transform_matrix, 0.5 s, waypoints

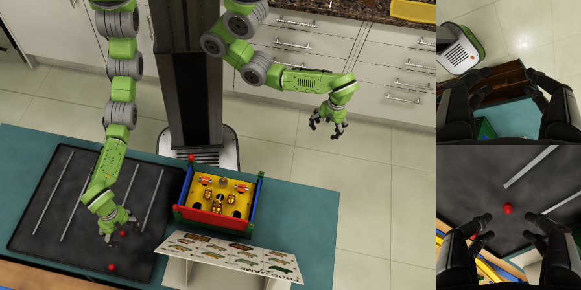R 609 -234 61, 10 9 -99, -63 78 0, 55, tips 19 -35 146, 18 36 146, -18 35 146, -18 -35 146. L 261 504 131, 0 0 -100, 56 83 0, 59, tips 19 37 147, 18 -38 147, -18 -37 147, -18 38 147. Base. Camera 1045 76 1363, -51 2 -86, 4 100 0
right matrix: -0.773 -0.626 0.100 0.609 -0.620 0.780 0.086 -0.234 -0.132 0.004 -0.991 0.061; gripper: 0.055; thumb: 0.019 -0.035 0.146; index: 0.018 0.036 0.146; middle: -0.018 0.035 0.146; ring: -0.018 -0.035 0.146
left matrix: -0.831 0.556 0.001 0.261 0.556 0.831 0.000 0.504 -0.001 0.000 -1.000 0.131; gripper: 0.059; thumb: 0.019 0.037 0.147; index: 0.018 -0.038 0.147; middle: -0.018 -0.037 0.147; ring: -0.018 0.038 0.147
base: 0.000 0.000 0.000

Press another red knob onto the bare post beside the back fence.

right matrix: -0.774 -0.625 0.105 0.609 -0.619 0.781 0.083 -0.233 -0.134 0.000 -0.991 0.059; ring: -0.018 -0.034 0.146
left matrix: -0.831 0.556 0.001 0.261 0.556 0.831 -0.001 0.504 -0.002 -0.001 -1.000 0.131; gripper: 0.060; thumb: 0.019 0.038 0.147; index: 0.018 -0.038 0.146; middle: -0.018 -0.038 0.147
